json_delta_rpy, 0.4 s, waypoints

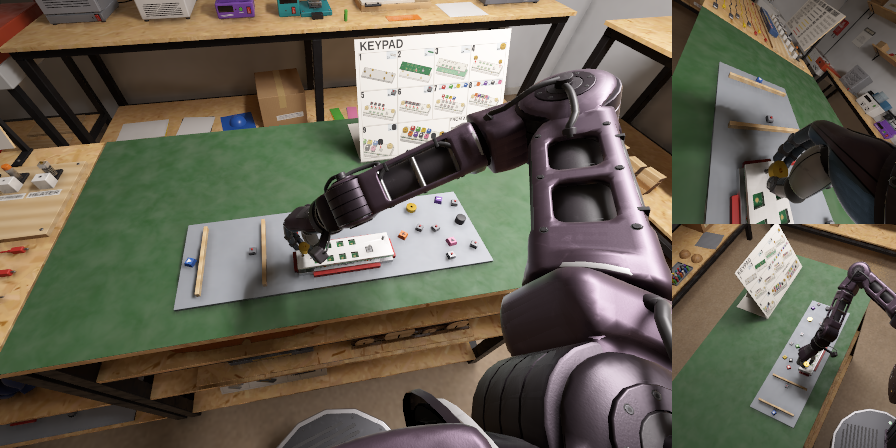R 448 -105 67, 0 -1 -100, 84 55 0, 17, tips 13 23 104, 20 52 105, 5 53 106, -8 35 48, -18 35 44. Base. Head -24 52. Camera 121 -32 555, 57 -25 -78, -40 -92 0

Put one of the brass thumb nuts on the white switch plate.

{"arm": {"position": {"x": 2.9, "y": 5.7, "z": -4.3}, "rotation": {"roll": 0.0, "pitch": 0.0, "yaw": 2.6}, "grip": 0.03, "thumb": {"thumb_x": 0.4, "thumb_y": 8.1, "thumb_z": -1.9}, "index": {"index_x": -0.6, "index_y": -3.7, "index_z": -1.0}, "middle": {"middle_x": -0.4, "middle_y": -4.8, "middle_z": -1.5}, "ring": {"ring_x": 0.0, "ring_y": 1.0, "ring_z": -1.0}, "little": {"little_x": 0.0, "little_y": 1.0, "little_z": -1.0}}, "base": {"forward": -0.2, "left": -0.1, "turn_left": 0.0}, "head": {"pan": 0.1, "tilt": 0.0}}
